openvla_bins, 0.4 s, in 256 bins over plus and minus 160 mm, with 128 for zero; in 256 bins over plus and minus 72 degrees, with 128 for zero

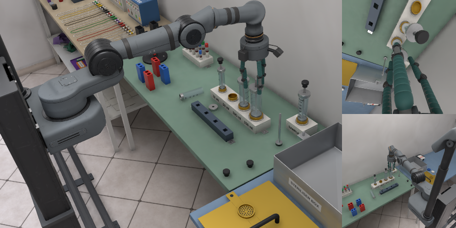R 323 -109 1515, 15 78 61, -19 -58 79, 61. Base. Camera 1069, -13 -79 -60

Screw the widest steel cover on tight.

128 128 127 123 103 108 126 128 128 128
